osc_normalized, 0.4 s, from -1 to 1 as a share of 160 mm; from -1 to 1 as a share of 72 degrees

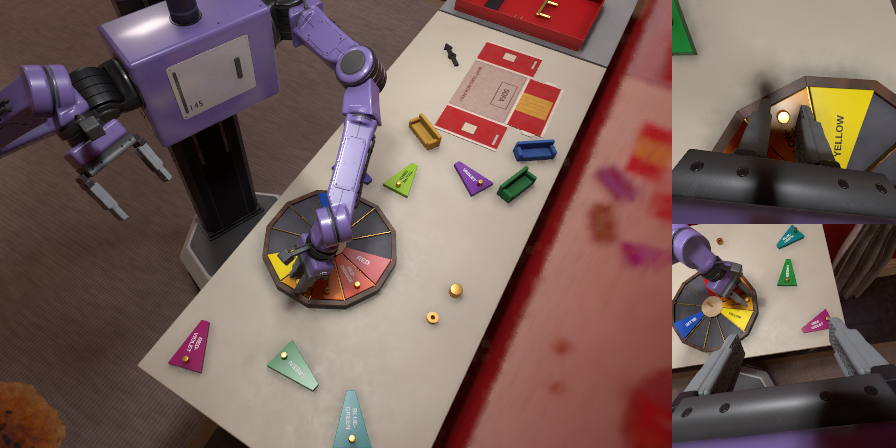R 387 -272 371, 61 19 -77, 36 -93 5, 94. L 547 -76 50, -12 -40 -91, -96 28 0, 29. Base. Camera 979 -298 1029, -43 33 -84, 60 80 0

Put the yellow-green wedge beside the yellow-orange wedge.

[0.356, 0.057, -0.372, -0.005, 0.136, -0.073, -0.15, -0.065, 0.326, 0.283, 0.001, -0.001, 0.138, 0.37, 0.000, 0.000, 0.000]
